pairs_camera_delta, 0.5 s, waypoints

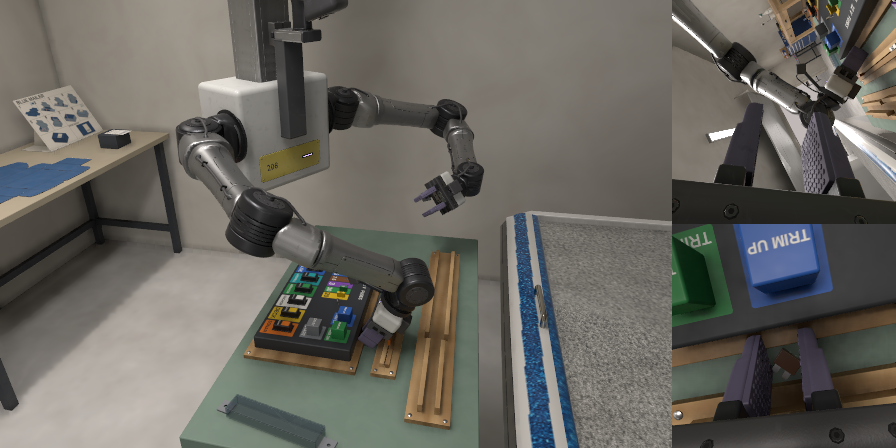R 74 240 1087, -46 72 52, 29 -43 86, 23. L 230 -50 1286, -77 42 -49, 50 86 -5, 33. Base. Camera 705, -2 -90 -44

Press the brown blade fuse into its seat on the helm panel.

R: position x=-5 y=-16 z=-13 rotation rx=-0.3 ry=+0.5 rz=-0.2 grip=-23 | L: position x=+0 y=+0 z=+0 | base forward=+0 left=+0 turn_left=+0.0
